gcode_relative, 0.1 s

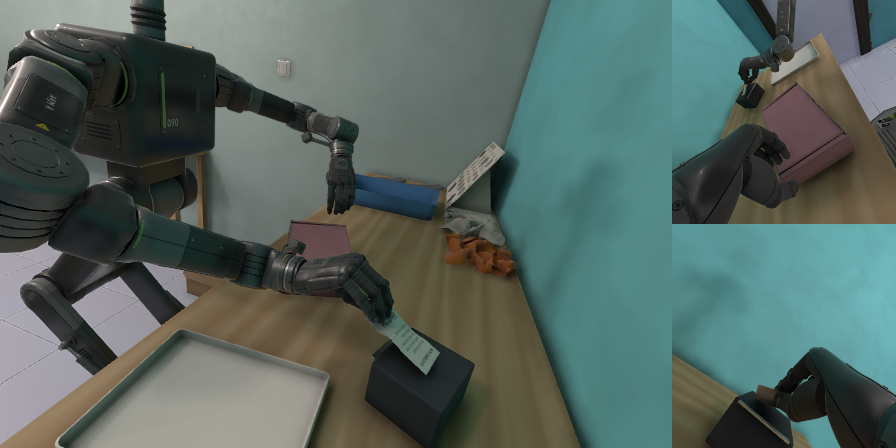R 598 -266 126, 84 -10 -53, 53 -6 85, 0, tips 14 39 124, 20 49 125, 4 51 125, -12 47 121, -27 49 110. L 419 150 127, 0 0 -100, -27 96 0, 30, tips 15 -24 125, 21 -69 125, 4 -69 125, -12 -70 122, -27 -72 109. Base. Camera 581 -698 423, -15 92 -37, 97 21 12

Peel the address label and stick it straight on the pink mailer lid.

T1 G91 G1 X-8.4 Y8.8 Z15.5 A0.1 B-0.1 C1.0 S0.0
T2 G91 G1 X0.0 Y0.0 Z0.0 A0.0 B0.0 C0.0 S29.9
